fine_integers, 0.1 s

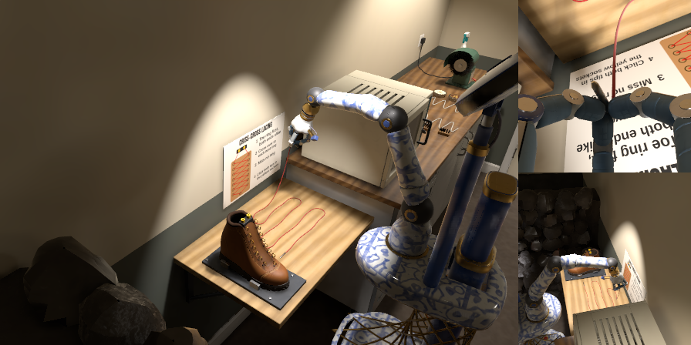R 616 -122 1100, 33 -6 -94, 82 51 25, 3, tips 0 -9 133, 10 6 133, -8 3 133. Base. Camera -43 1437 2038, 39 -74 -54, -87 -49 5
61555,-12223,110019,14026,24474,1657,316,0,-859,13279,1033,623,13305,-766,260,13259,0,0,0

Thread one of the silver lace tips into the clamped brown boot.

59905,-11465,115112,18200,20767,3118,0,0,-556,13033,482,225,12947,-305,229,12977,0,-1,0
